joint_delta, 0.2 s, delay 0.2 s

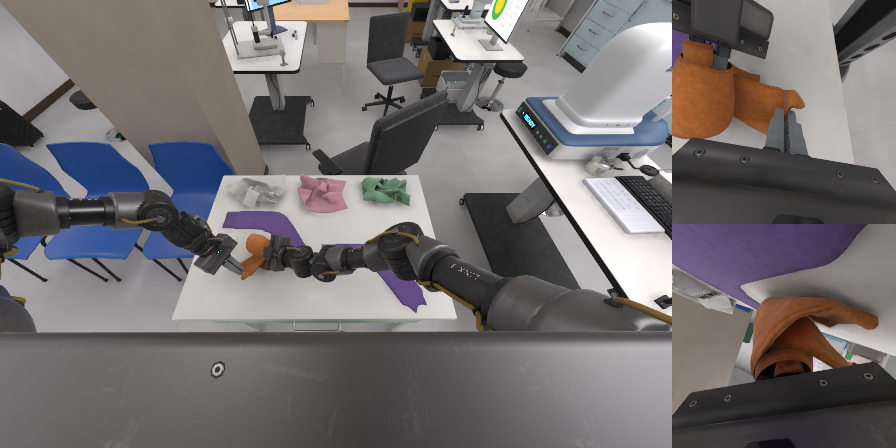R joints 49 -12 -122 55 21 -16 -142, 470 266 852, 43 81 -39, -83 19 -53, 4. L joints 76 54 -120 103 -42 8 22, 377 307 874, -18 -40 -90, -92 39 2, 3. Torso joints 872. Base. Camera 119 1 1553, 53 0 -85, 0 -100 0

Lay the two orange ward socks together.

R500500500500500500500502 L551464502454427568488498 B500500500
